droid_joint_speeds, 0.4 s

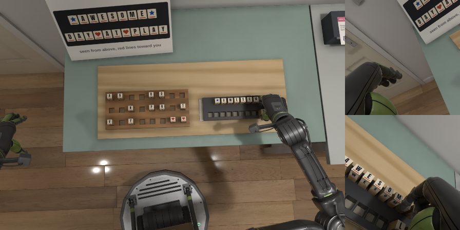R joints 73 94 -68 110 75 -61 29, 431 -478 81, -1 0 -100, 99 -16 -1, 19, tips 15 22 124, 15 71 126, 7 43 69, -10 41 61, -22 40 55. L joints 95 63 -59 106 77 -96 38, 480 312 245, 0 0 -100, -100 0 0, 96, tips 15 12 123, 21 -106 124, 4 -106 125, -13 -107 122, -28 -104 102. Torso joints 291. Base. Camera 329 -125 1060, 15 -3 -99, -20 -98 -1

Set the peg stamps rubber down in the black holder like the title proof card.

[0.17, -0.48, -0.03, 0.32, -0.38, -0.44, 0.72, 0.80, 0.000, 0.000, 0.000, 0.000, 0.000, 0.000, 0.001, -0.001, 0.005, 0.001, -0.004, 0.010, 0.002, 0.000, 0.005, -0.01, 0.01, 0.00, 0.02, 0.00, 0.01, 0.01, 0.00, 0.000, 0.000, 0.000, 0.000, 0.000, 0.000, 0.000, 0.000, 0.000, 0.000, 0.000, 0.000, 0.000, 0.000, 0.000, 0.007, 0.000, 0.000, 0.000]
